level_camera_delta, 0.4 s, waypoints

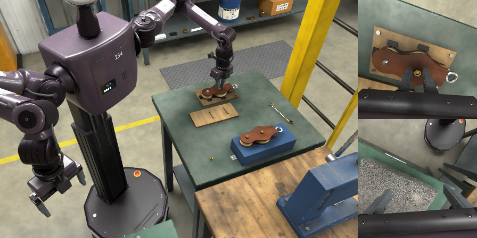R -316 735 412, 0 100 0, 61 0 79, 110. L 211 998 1197, 0 100 0, 83 0 56, 22. Base. Camera 1058, 0 72 69, 100 0 0

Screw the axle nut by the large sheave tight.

R500500500500500500500 L500500500500392500500 B500500500
